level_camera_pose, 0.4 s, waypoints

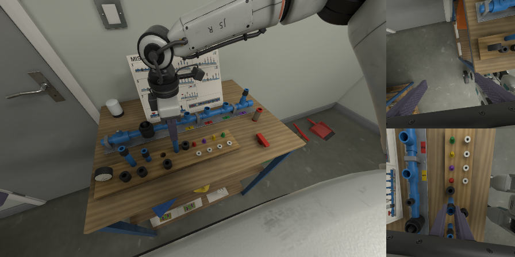R -66 341 274, 0 100 0, 24 0 -97, 20. L -444 275 38, 0 100 0, 95 0 31, 128. Base. Head -18 49. Camera 465, 0 75 66, 100 0 0
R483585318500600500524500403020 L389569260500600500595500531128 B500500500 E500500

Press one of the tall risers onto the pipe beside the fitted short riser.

R484574319500600500524500403000
